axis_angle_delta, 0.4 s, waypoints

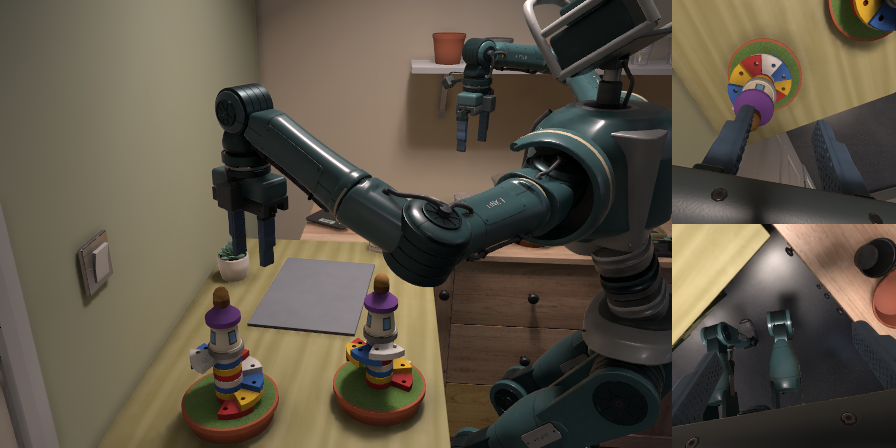R 361 -208 299, 0 0 -100, 0 -100 0, 110. L 365 551 292, 1 1 -100, -100 10 0, 50. Base. Camera -192 1098 649, 55 -74 -38, -81 -59 -1

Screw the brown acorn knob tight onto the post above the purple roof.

right position: 0.0 0.0 0.0
left position: -0.5 -0.5 0.0; rotation: -0.83 0.50 0.24 0.4
base: 0.0 0.0 0.0
